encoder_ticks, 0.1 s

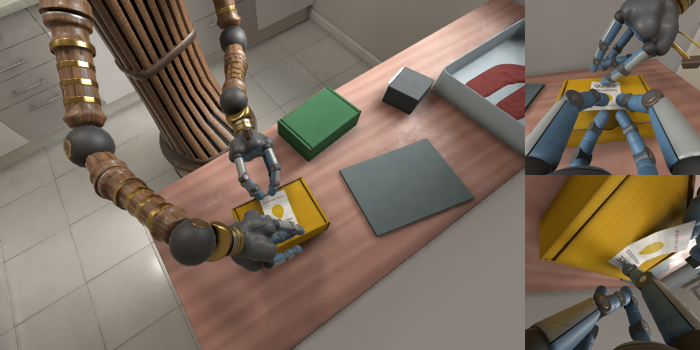R joints 57 54 -58 72 76 -79 -61, 831 -428 880, 38 51 -77, 35 69 63, 0, tips 0 26 161, 32 5 189, -1 35 190, -32 3 190. L joints -35 21 -14 89 -15 -40 155, 715 -353 889, 76 -57 -31, -25 -70 67, 23, tips 0 21 178, 21 0 178, 0 -21 179, -21 0 179. Torso joints 303. Base. Camera 925 -576 1575, -32 34 -89, 82 57 -8
2695,2661,1388,2872,2916,1146,1352,0,0,26,161,32,5,189,-1,35,190,-32,3,190,1648,2292,1884,3060,1878,1593,3811,23,0,21,178,21,0,178,0,-21,179,-21,0,179,303,0,0,2048

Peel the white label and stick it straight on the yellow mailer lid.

2697,2660,1382,2877,2902,1150,1350,0,0,26,161,38,-21,189,-1,32,189,-32,3,190,1641,2298,1893,3049,1854,1590,3833,23,0,21,178,22,0,178,0,-21,179,-21,0,179,302,0,0,2048
